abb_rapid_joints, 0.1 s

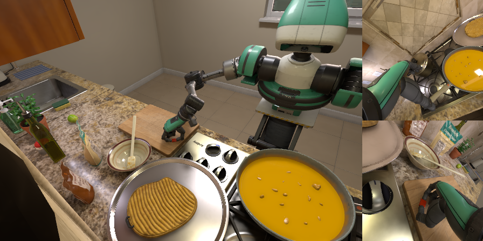R joints 59 61 -46 110 -142 100 -99, 533 -349 13, 0 0 -100, 66 -75 0, 8, tips 18 30 106, 18 63 108, 6 43 65, -10 41 57, -21 40 52. L joints 137 59 -78 87 90 -104 28, 477 321 384, 0 0 -100, -100 0 0, 96, tips 15 12 123, 21 -106 124, 4 -106 125, -13 -107 122, -28 -104 102. Torso joints 229. Camera 988 107 644, -59 -52 -62, -61 79 -8
T_ROB_R: MoveAbsJ [58.9,60.8,-46.1,109.8,-142.3,99.9,-99.1], vmax, fine, tool0;
T_ROB_R: g_MoveTo 8.4;
T_ROB_R: Set_thumb [17.8,29.7,106.5];
T_ROB_R: Set_index [18.4,62.9,107.9];
T_ROB_R: Set_middle [6.1,43.3,64.7];
T_ROB_R: Set_ring [-9.6,40.9,57.2];
T_ROB_R: Set_little [-21.2,39.9,52.3];
T_ROB_L: MoveAbsJ [137.2,59.3,-78.1,86.7,90.3,-103.7,27.7], vmax, fine, tool0;
T_ROB_L: g_MoveTo 96.0;
T_ROB_L: Set_thumb [15.1,12.0,123.1];
T_ROB_L: Set_index [21.1,-105.7,124.2];
T_ROB_L: Set_middle [4.0,-106.2,125.3];
T_ROB_L: Set_ring [-12.5,-106.9,121.5];
T_ROB_L: Set_little [-28.1,-104.4,102.2];
Set_torso [228.5];

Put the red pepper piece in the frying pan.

T_ROB_R: MoveAbsJ [62.5,59.2,-45.6,110.0,-141.1,103.8,-100.6], vmax, fine, tool0;
T_ROB_R: g_MoveTo 0.0;
T_ROB_R: Set_thumb [18.0,32.1,104.0];
T_ROB_R: Set_index [19.3,56.4,105.3];
T_ROB_R: Set_middle [6.1,44.3,62.7];
T_ROB_R: Set_ring [-10.6,41.9,56.2];
T_ROB_R: Set_little [-21.2,40.9,51.3];
T_ROB_L: MoveAbsJ [137.2,59.3,-78.1,86.7,90.3,-103.7,27.6], vmax, fine, tool0;
